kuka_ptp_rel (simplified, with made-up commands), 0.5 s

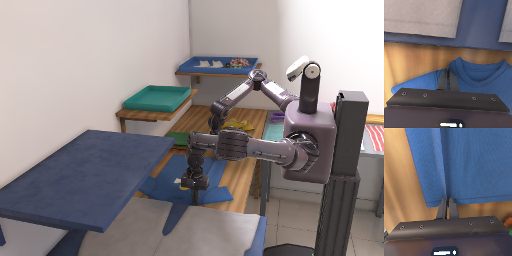R joints 119 38 -126 106 -67 16 -115, 474 -190 795, 0 0 -100, 100 -1 0, 5. L joints 119 40 -126 106 -67 16 62, 478 202 794, 1 0 -100, 100 -2 1, 3. Torso joints 570. Base. Camera 138 1322 1624, 27 -88 -39, -96 -28 -3

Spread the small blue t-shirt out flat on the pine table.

R: PTP_REL {A1 2.56, A2 1.20, A3 1.00, A4 1.55, A5 -2.14, A6 1.69, A7 0.08}
R: GRIP(6.6)
L: PTP_REL {A1 2.41, A2 0.45, A3 1.51, A4 0.70, A5 -2.78, A6 2.58, A7 0.50}
L: GRIP(0.0)
